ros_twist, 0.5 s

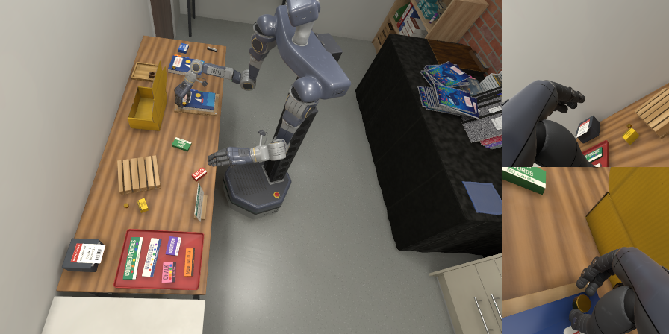R 468 -314 53, -1 0 -100, 90 43 -1, 26, tips 16 28 124, 24 71 125, 7 68 125, -10 40 65, -21 39 59. L 439 299 329, 56 -14 -82, -79 20 -57, 96, tips 15 12 123, 21 -106 124, 4 -106 125, -13 -107 122, -28 -104 102. Base. Camera 673 878 1322, -29 -45 -85, -93 34 14

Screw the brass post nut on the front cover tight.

right_twist: {linear: {x: 0.000, y: -0.005, z: 0.000}, angular: {x: 0.02, y: -0.01, z: 1.92}}
right_gripper: {position: 0.020}
right_thumb: {thumb_x: -0.001, thumb_y: -0.008, thumb_z: 0.002}
right_index: {index_x: 0.000, index_y: 0.001, index_z: 0.000}
right_middle: {middle_x: 0.000, middle_y: 0.002, middle_z: 0.000}
right_ring: {ring_x: 0.000, ring_y: 0.000, ring_z: -0.005}
right_little: {little_x: 0.001, little_y: 0.000, little_z: -0.006}
left_twist: {linear: {x: 0.000, y: -0.002, z: 0.001}, angular: {x: 0.00, y: 0.00, z: 0.00}}
left_gripper: {position: 0.096}
left_thumb: {thumb_x: 0.000, thumb_y: 0.000, thumb_z: 0.000}
left_index: {index_x: 0.000, index_y: 0.000, index_z: 0.000}
left_middle: {middle_x: 0.000, middle_y: 0.000, middle_z: 0.000}
left_ring: {ring_x: 0.000, ring_y: 0.000, ring_z: 0.000}
left_little: {little_x: 0.000, little_y: 0.000, little_z: 0.000}
cmd_vel: {linear: {x: 0.000, y: 0.000}, angular: {z: 0.000}}
